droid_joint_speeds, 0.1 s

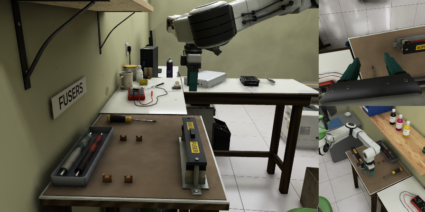R joints -41 75 98 122 -72 -91 -85, 644 -122 162, 1 0 -100, -5 100 0, 70. Torso joints 421. Base. Camera 698 876 398, 7 -95 -31, -100 -7 0

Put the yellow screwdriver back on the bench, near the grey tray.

[-0.02, -0.04, -0.01, 0.50, -0.01, -0.18, -0.45, 0.25, 0.000, 0.000, 0.000, 0.00]
